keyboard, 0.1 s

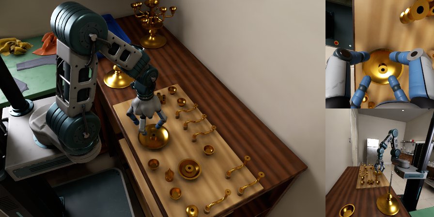R -67 767 653, -1 100 3, 98 2 -22, 66, tips 0 -43 157, 42 0 157, 0 42 158, -43 0 157. Base. Camera 853, -1 72 69, 100 1 0

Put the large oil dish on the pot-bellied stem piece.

> d2 f5 s4 e1
